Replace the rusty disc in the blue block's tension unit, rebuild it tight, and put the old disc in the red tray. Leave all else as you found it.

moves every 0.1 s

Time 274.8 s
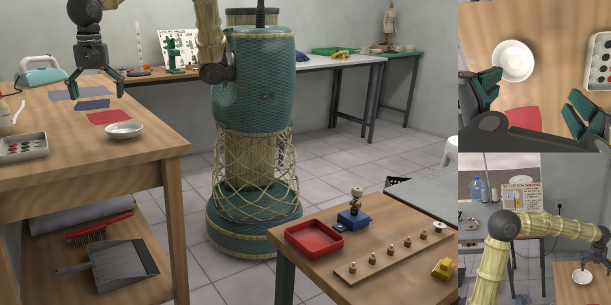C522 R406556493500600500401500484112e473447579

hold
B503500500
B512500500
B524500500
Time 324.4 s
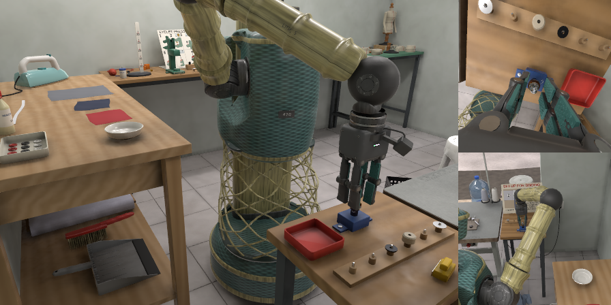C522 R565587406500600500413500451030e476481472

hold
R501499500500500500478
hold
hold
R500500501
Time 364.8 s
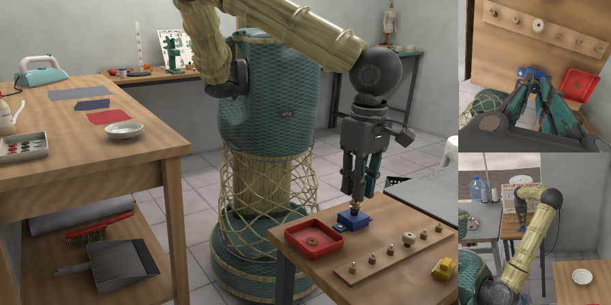C522 R565583406500600500413500451016e475480473

R500501500
hold
hold
R500501500
R500502500500500500514
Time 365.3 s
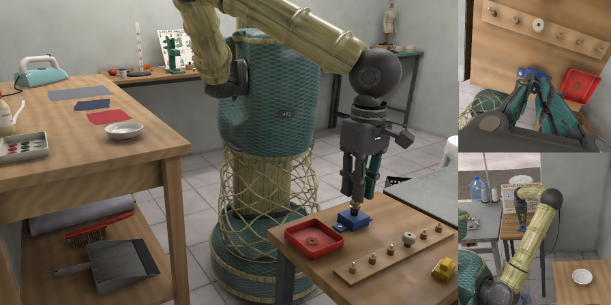C522 R565584406500600500413500451016e475480473

R500502500
hold
hold
R501499501
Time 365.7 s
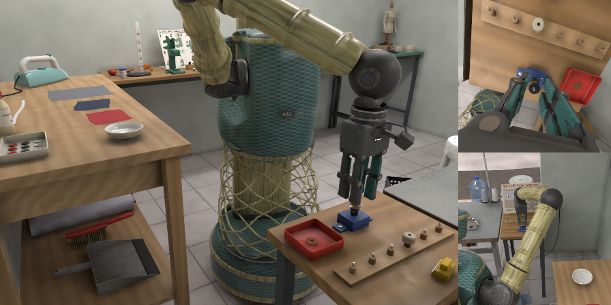C522 R565584406500600500413500451030e476481472

R501493500
R502487498
R509483490
R519486480e519507493
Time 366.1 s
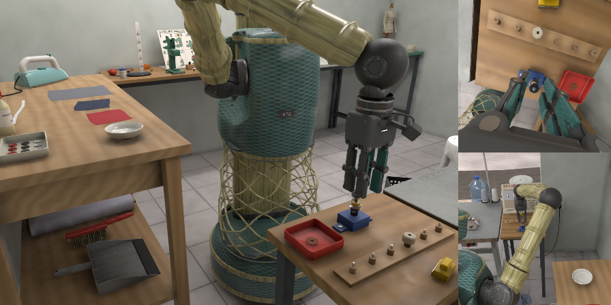C522 R568578403501600500413500451030e477480473

R527497471e529517485
R530509466500500501508e536524481
R530517467e537527481
R527520471
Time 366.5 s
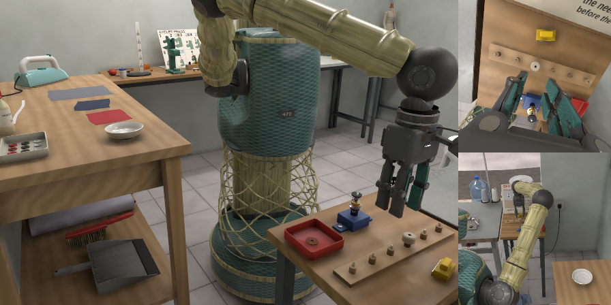C522 R580582389499600501413500451038e491489465

R518520480
R509517490
R502511496
R501505499
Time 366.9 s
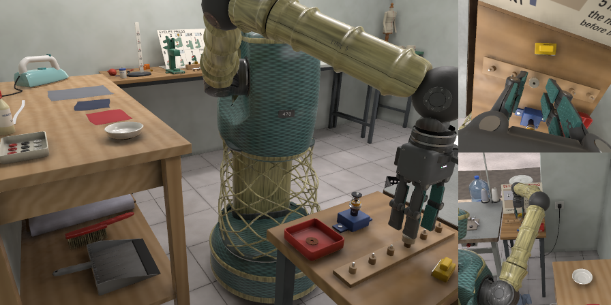C522 R584589385500600500413500451038e499496462

hold
R500501501
hold
hold
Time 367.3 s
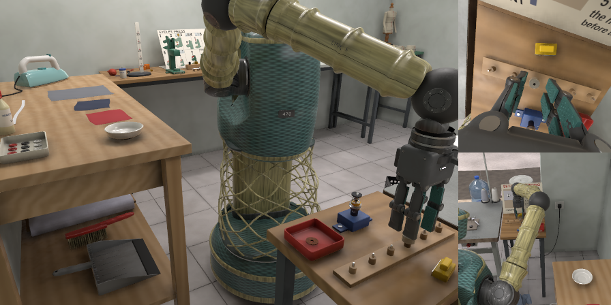C522 R584589385500600500413500451038e499496462

R500507500
R500514500
R501516500
R501511500
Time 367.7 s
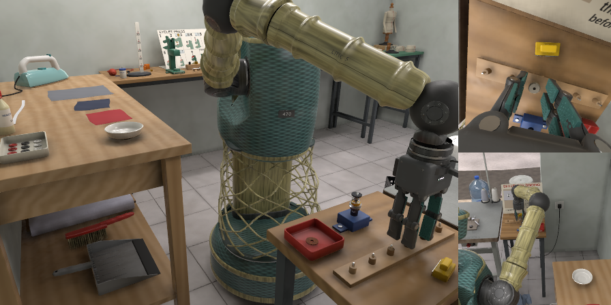C522 R584594385500600500413500451038e499498461

R500505501
hold
hold
R500500500500500500472
hold
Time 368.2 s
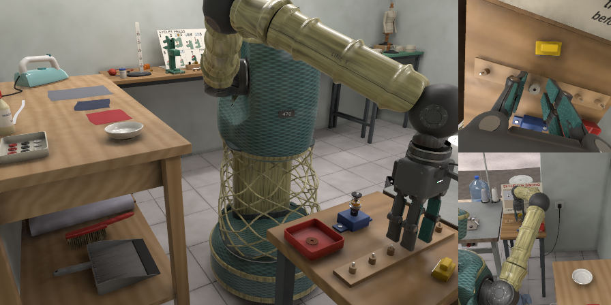C522 R584595385500600500413500451038e499498461

hold
hold
hold
hold
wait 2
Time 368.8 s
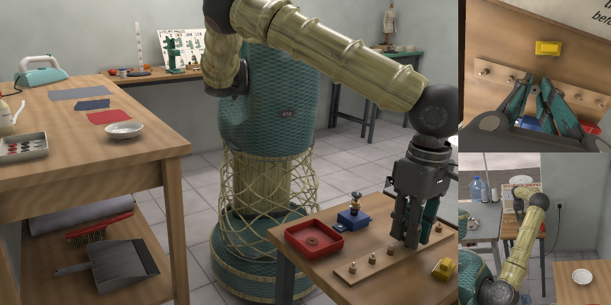C522 R584595385500600500413500451018e499498461

R500495500500488500500e493504498
R500491500500474500500e490506497
R500489500500463499500e488507496
R500487500500455500500e487507496
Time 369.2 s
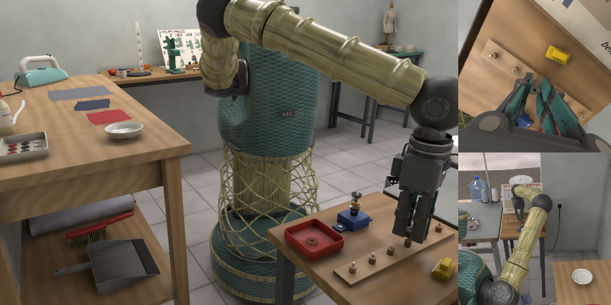C522 R584591385500600500441500419018e496500460

R499483502500452500500e486506497
R496479505500451500500e484503498
R490477511500451500500e477498501
R485477517500451500500e471496502
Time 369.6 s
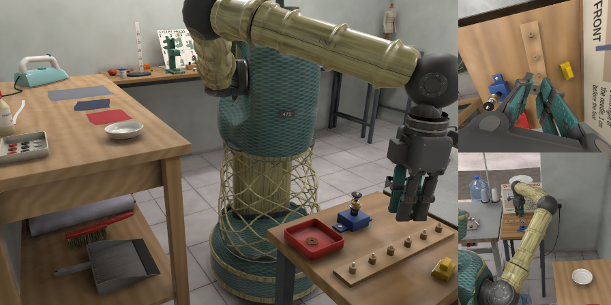C522 R581582388500600499511499401018e488501459

R481482522501451500500e466497503
R479486524501451500500e464499504
R479490524501451500500e464502504
R479492524501451500500e466505503
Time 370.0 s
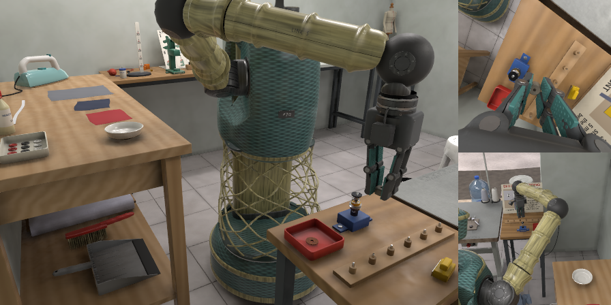C522 R572576399501600499575499434018e472500461

R481496521501451500500e469507502
R484501518501451500500e474511500
R489506513501451501500e481515497
R494511508501451501500e488518495
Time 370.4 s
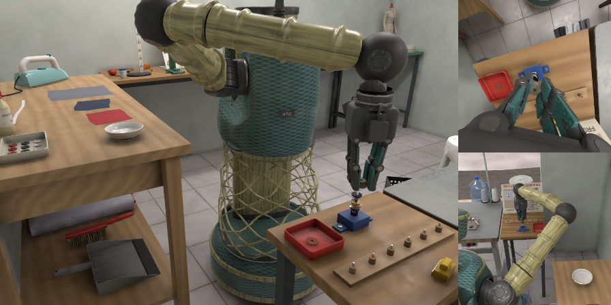C522 R566577406500600500600500503018e460505461

R498510503500451500500e493518494
R500508501500452500500e495516495
R500505501500459500500e498513495
R500505500500469500500
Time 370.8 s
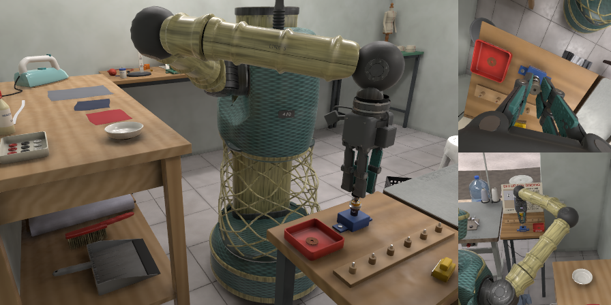C522 R565581406500600500578500563018e458511459

R501503500501482500500
R500503500500494500500
hold
R500502500
hold
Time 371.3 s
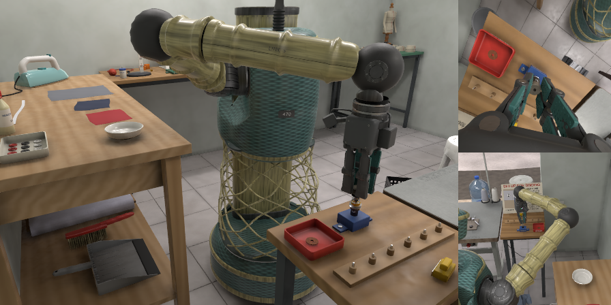C522 R565581406500600500571500571018e458513459

hold
R500502500500521500500
R500502500500542500500e503490503
R501503500500550500500e503490503
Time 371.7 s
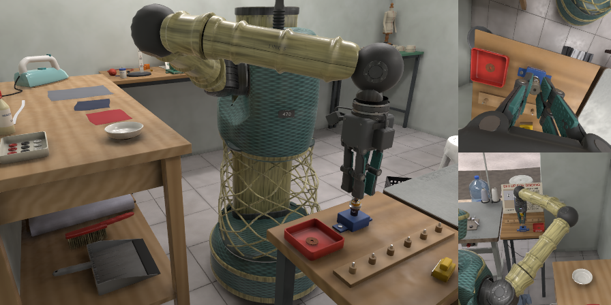C522 R565581406500600500592500539018e458510459

R500503500500552500500
R500503500500553501500e505486505
R500503500500555501500
R500503500500555501500e507485505
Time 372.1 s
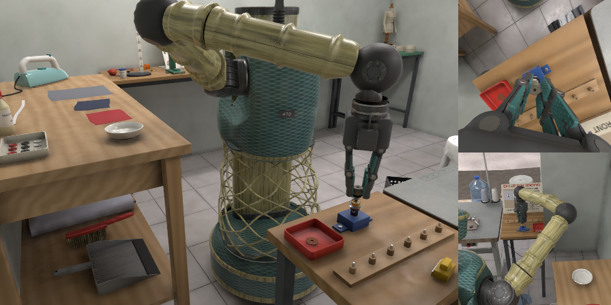C522 R565581406501600500592500462018e460504462

R501503500500555501500
R501503500500555501500e508483507
R501503500500555501500
R500503500500556501500e510483507
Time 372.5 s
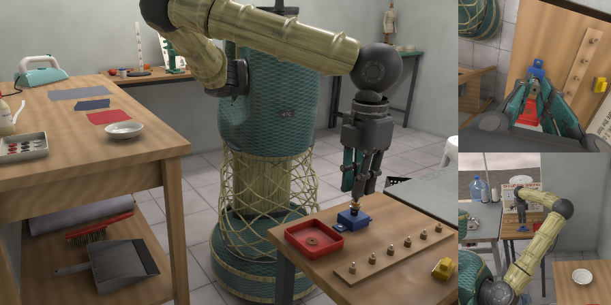C522 R565581406501600500536500407018e463497464

R500503500500556501500
R500503500500555501500
R501503500500556501500e515480509
R501503500500557501500
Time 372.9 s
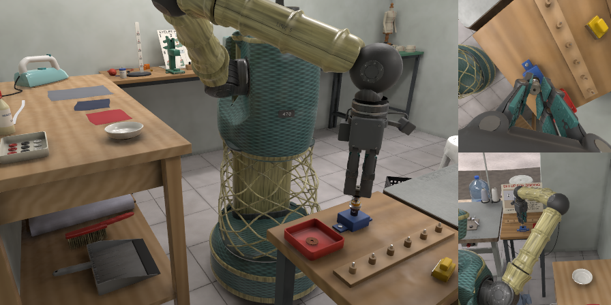C522 R565581406500600500456500410018e468488468

R500503500500558500500e518479511
R500503500500558500500
R500503500500558500500e522479513
R500503500500558501500
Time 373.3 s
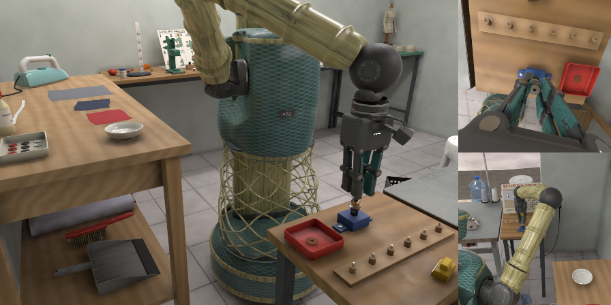C522 R565581406500600500403500474018e476479474

R500503500500559501500e526479514
R500503500500560500500
R500502500500560500500
R500502500500560501500e534481517
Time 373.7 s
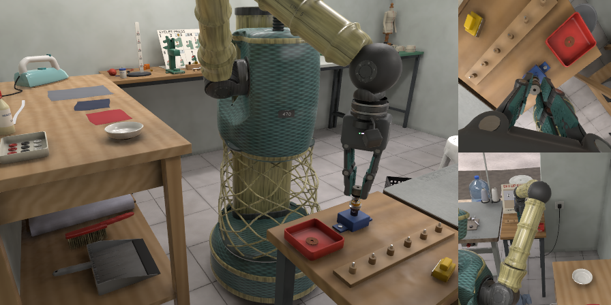C522 R565582406500600500418501558018e488469481

R500502500500561501500
R500502500500561501500
R500501500500560501500e540486519
R500501500500560501500
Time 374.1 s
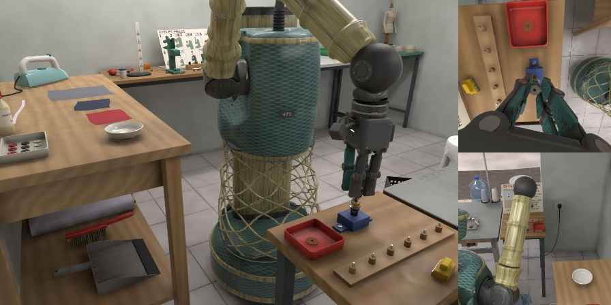C522 R565582406501600500494500600018e503462489

R500501500500561501500e542491520
R500501500500560501500
R500500500500557501500
R500500500500553501500e540498517
